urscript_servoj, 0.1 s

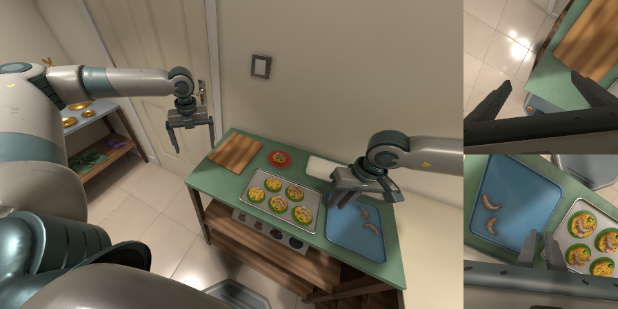R joints 103 38 -115 118 -89 70 60, 523 -178 58, 0 0 -100, -30 95 1, 19. L joints 104 64 -105 117 94 -85 87, 517 367 122, 0 0 -100, 57 -82 0, 128. Torso joints 702. Base. Camera 130 34 579, 64 29 -71, 41 -91 0
servoj([1.7910, 0.6712, -2.0062, 2.0643, -1.5562, 1.2238, 1.0516]) # right
rq_move(218) # right
servoj([1.8127, 1.1208, -1.8361, 2.0424, 1.6444, -1.4787, 1.5161]) # left
rq_move(1) # left
set_torso([0.702])
set_base([0.000, 0.000, 0.0000])

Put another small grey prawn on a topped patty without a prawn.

servoj([1.8138, 0.8282, -2.0478, 1.9944, -1.5446, 1.2359, 1.1624]) # right
servoj([1.8138, 1.1200, -1.8356, 2.0418, 1.6454, -1.4803, 1.5163]) # left
set_base([0.000, 0.000, 0.0002])
